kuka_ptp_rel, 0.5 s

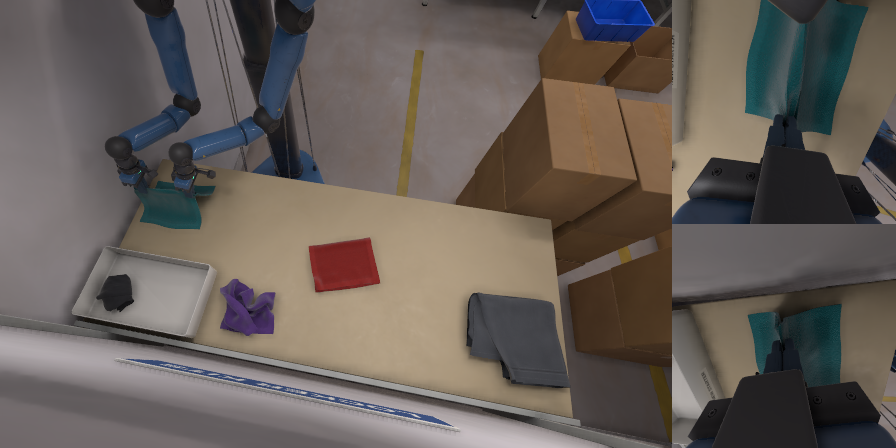R joints 16 6 105 -5 -102 69, 483 -348 116, 14 -12 -98, -99 -7 -13, 6. L joints -43 22 83 4 -89 -43, 468 -165 116, 15 -23 -96, -99 -8 -13, 6. Torso joints 745. Base. Camera 976 496 1186, -41 -7 -91, -18 98 0

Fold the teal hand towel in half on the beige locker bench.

R: PTP_REL {A1 -3.05, A2 -1.94, A3 9.59, A4 2.03, A5 -3.79, A6 -2.76}
R: GRIP(5.0)
L: PTP_REL {A1 -1.53, A2 -5.68, A3 15.39, A4 -5.05, A5 -7.26, A6 6.46}
L: GRIP(4.6)
